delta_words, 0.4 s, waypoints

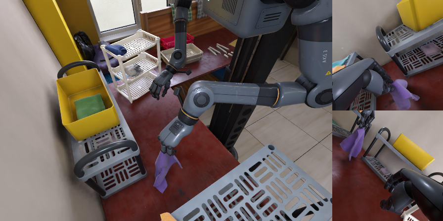R -50 612 646, -22 95 -21, -68 -31 -67, 30, tips 17 23 124, 26 70 125, 6 70 124, -15 70 121. L -5 522 291, -3 100 4, 74 0 67, 0, tips 18 -35 125, 24 -52 125, 6 -52 125, -13 -47 121. Base. Camera 743, -2 75 66, 100 3 0

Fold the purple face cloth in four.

R down 1 open 1t501501500i500501500m500499500r500500500 L left 12 up 41 away 31 tipaway 4 cw 14 tipleft 3t501476491i499514494m500506497r500500500 B500500500
